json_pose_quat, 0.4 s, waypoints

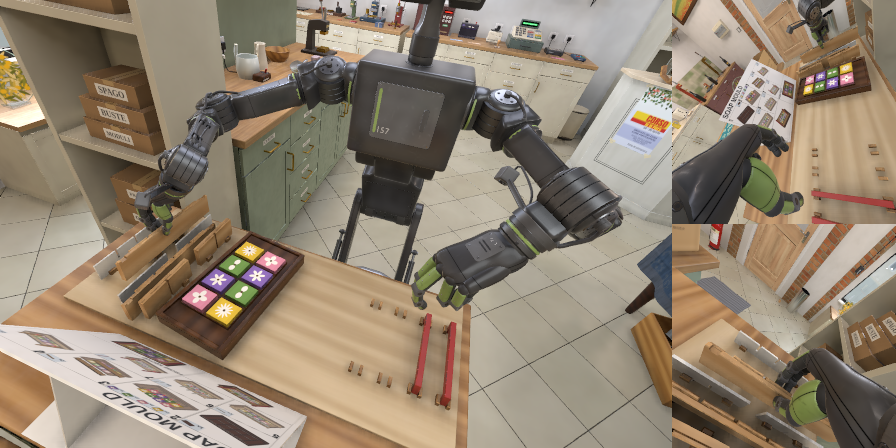R 488 -470 108, -1 0 -100, -3 -100 0, 7, tips 15 36 124, 24 58 125, 6 58 125, -10 42 56, -22 42 51. L 557 155 250, 0 0 -100, -47 88 0, 60, tips 15 -9 125, 24 -84 125, 6 -84 126, -10 -40 66, -21 -39 59. Base. Camera 926 52 647, -75 -18 -64, -31 95 10
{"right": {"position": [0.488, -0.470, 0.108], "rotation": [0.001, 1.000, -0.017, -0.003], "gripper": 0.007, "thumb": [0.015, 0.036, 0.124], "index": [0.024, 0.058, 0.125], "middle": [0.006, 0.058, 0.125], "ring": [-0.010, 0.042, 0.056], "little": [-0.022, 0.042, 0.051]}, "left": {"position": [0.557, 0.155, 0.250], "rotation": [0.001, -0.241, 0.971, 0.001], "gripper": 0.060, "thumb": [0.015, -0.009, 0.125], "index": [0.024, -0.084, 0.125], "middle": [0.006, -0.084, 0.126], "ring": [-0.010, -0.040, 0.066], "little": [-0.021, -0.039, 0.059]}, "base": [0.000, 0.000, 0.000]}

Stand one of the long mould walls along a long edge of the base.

{"right": {"position": [0.500, -0.403, 0.139], "rotation": [-0.001, 0.999, -0.032, -0.002], "gripper": 0.000, "thumb": [0.017, 0.054, 0.117], "index": [0.022, 0.048, 0.122], "middle": [0.005, 0.049, 0.120], "ring": [-0.010, 0.043, 0.056], "little": [-0.021, 0.042, 0.051]}, "left": {"position": [0.556, 0.155, 0.251], "gripper": 0.061, "thumb": [0.015, -0.008, 0.125], "index": [0.023, -0.084, 0.125], "middle": [0.006, -0.085, 0.125]}}
